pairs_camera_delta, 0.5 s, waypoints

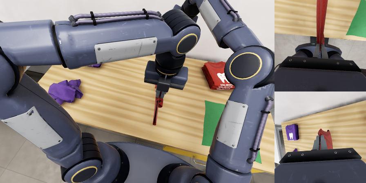R 175 -302 664, -21 12 97, 91 39 15, 3. L 78 8 453, 0 56 83, 97 21 -14, 4. Base. Head 14 56. Camera 1551, 0 -56 -83

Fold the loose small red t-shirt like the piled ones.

R: position x=-26 y=+9 z=+27 rotation rx=+0.8 ry=-0.6 rz=+0.3 grip=-3 | L: position x=-26 y=+11 z=+27 rotation rx=-0.1 ry=+0.0 rz=+0.0 grip=-1 | base forward=+0 left=+0 turn_left=+0.0
